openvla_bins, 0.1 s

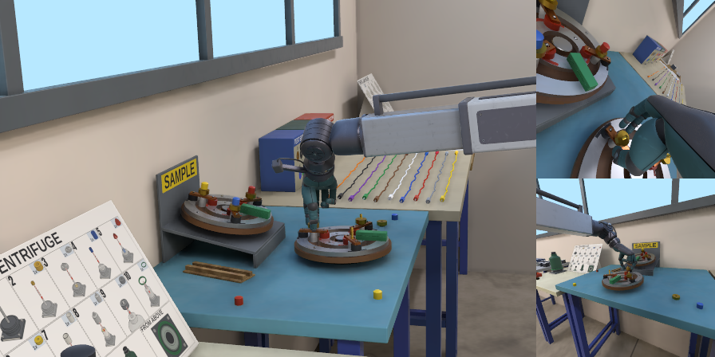R 99 97 1663, 5 98 20, 2 -20 98, 30, tips 15 25 122, 24 70 123, 7 70 123, -8 30 73, -18 31 66. Base. Camera 1369, -4 -98 -21

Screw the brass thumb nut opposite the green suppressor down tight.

128 128 128 126 89 119 82 128 128 128 128 128 128 128 128 128 128 128 129 128 128 128 128 128 128
